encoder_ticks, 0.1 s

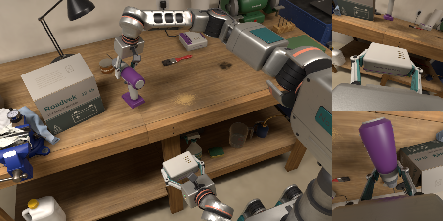R joints 117 70 -101 78 -139 116 -139, 574 -670 199, 22 -25 -94, 95 29 14, 55. L joints 49 5 -72 87 -116 32 -32, 489 -272 13, 11 -95 -30, -99 -12 1, 113. Torso joints 326. Camera 667 284 886, -18 -69 -70, -94 32 -7
3376,2842,894,2939,471,3363,468,55,2611,2103,1231,3035,723,2418,1680,113,326

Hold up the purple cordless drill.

3433,2874,899,3067,477,3423,404,45,2610,2104,1231,3039,718,2418,1685,103,327
